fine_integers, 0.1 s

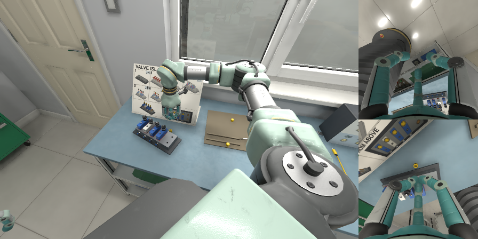R 509 -328 898, 0 0 -100, -88 47 0, 0, tips 0 -7 147, 7 4 148, -7 4 147. L 390 289 961, 0 1 -100, 86 51 0, 41, tips 0 28 146, 25 -14 147, -25 -15 147. Base. Head -38 46. Camera 88 -51 1394, 55 -43 -72, -61 -79 0
50908,-32794,89761,16172,-26914,-56,0,0,-713,14748,713,436,14763,-725,443,14736,38995,28904,96066,-15512,-27249,-68,4147,0,2825,14633,2510,-1403,14685,-2519,-1477,14700,0,0,0,-6583,7981

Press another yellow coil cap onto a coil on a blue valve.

50982,-32739,89696,16158,-26908,-56,0,0,87,14348,-187,-63,14263,175,-57,14236,39166,29037,95929,-15509,-27244,-37,4164,0,2815,14634,2505,-1389,14689,-2574,-1461,14683,15,13,2,-6574,7981
